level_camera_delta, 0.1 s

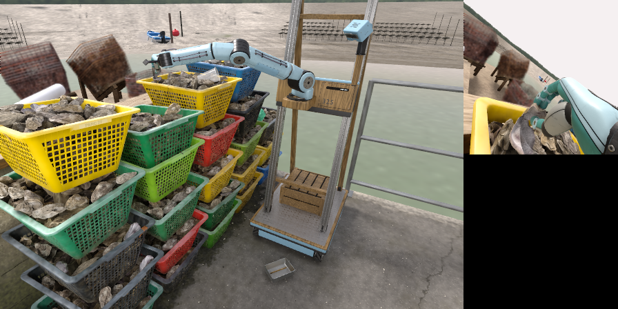R -454 326 1706, -30 76 58, -35 -65 67, 21, tips 15 29 124, 24 64 125, 7 65 125, -10 40 64, -21 40 57. Camera 1556, 0 47 88, 100 1 0

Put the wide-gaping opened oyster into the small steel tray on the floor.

R504483500500500500485t502520493i498488497m499491497r500500497l501500498
